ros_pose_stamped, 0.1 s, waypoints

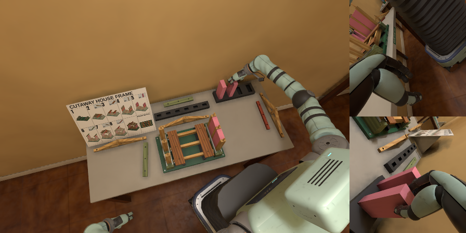R 581 -387 150, 19 -7 -98, 35 94 0, 20, tips 14 23 105, 18 55 106, 3 54 106. L 320 533 64, 0 0 -100, 3 100 0, 31, tips 13 -17 105, 18 -61 106, 4 -61 105. Base. Camera 208 296 1175, 35 -23 -91, -58 -81 -2
right_pose: {position: {x: 0.5808, y: -0.3875, z: 0.1504}, orientation: {x: 0.178, y: 0.979, z: -0.020, w: 0.099}}
right_gripper: {position: 0.0197}
right_thumb: {thumb_x: 0.0139, thumb_y: 0.0225, thumb_z: 0.1049}
right_index: {index_x: 0.0176, index_y: 0.0554, index_z: 0.1056}
right_middle: {middle_x: 0.0033, middle_y: 0.0544, middle_z: 0.1056}
left_pose: {position: {x: 0.3196, y: 0.5332, z: 0.0645}, orientation: {x: -0.014, y: -1.000, z: 0.001, w: 0.002}}
left_gripper: {position: 0.0312}
left_thumb: {thumb_x: 0.0128, thumb_y: -0.0174, thumb_z: 0.1048}
left_index: {index_x: 0.0178, index_y: -0.0614, index_z: 0.1056}
left_middle: {middle_x: 0.0037, middle_y: -0.0609, middle_z: 0.1054}
base: {forward: 0.0000, left: 0.0000, turn_left: 0.000}

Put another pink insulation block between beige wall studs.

right_pose: {position: {x: 0.5814, y: -0.3867, z: 0.1678}, orientation: {x: 0.179, y: 0.979, z: -0.019, w: 0.099}}
right_gripper: {position: 0.0056}
right_thumb: {thumb_x: 0.0141, thumb_y: 0.0420, thumb_z: 0.0990}
right_index: {index_x: 0.0174, index_y: 0.0499, index_z: 0.1042}
right_middle: {middle_x: 0.0041, middle_y: 0.0441, middle_z: 0.1016}
left_pose: {position: {x: 0.3195, y: 0.5341, z: 0.0640}, orientation: {x: -0.014, y: -1.000, z: 0.001, w: 0.002}}
left_gripper: {position: 0.0319}
left_thumb: {thumb_x: 0.0130, thumb_y: -0.0174, thumb_z: 0.1048}
left_index: {index_x: 0.0186, index_y: -0.0616, index_z: 0.1056}
left_middle: {middle_x: 0.0037, middle_y: -0.0615, middle_z: 0.1052}
